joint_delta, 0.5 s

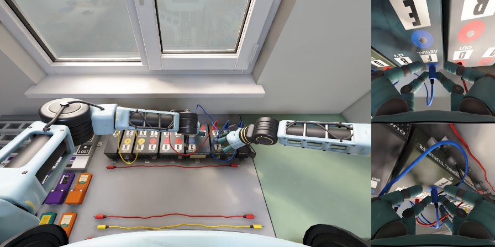R joints 90 62 -122 119 62 -33 -63, 445 -161 80, 33 40 -86, -67 74 9, 32, tips 19 -24 109, 19 24 109, -19 18 134, -19 -9 131. L joints 77 15 -104 93 43 -68 -6, 514 -23 81, 51 -8 -86, 17 99 1, 32, tips 19 24 109, 19 -24 109, -19 -15 133, -19 12 133. Torso joints 724. Base. Head 0 53. Camera 128 -1 636, 60 0 -80, 0 -100 0

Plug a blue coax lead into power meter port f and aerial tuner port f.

R500500500500500500500499t500500500i500500500m500483494r500516493 L501500500502500499501501t500500500i500500500m500496500r500514500 B500500500
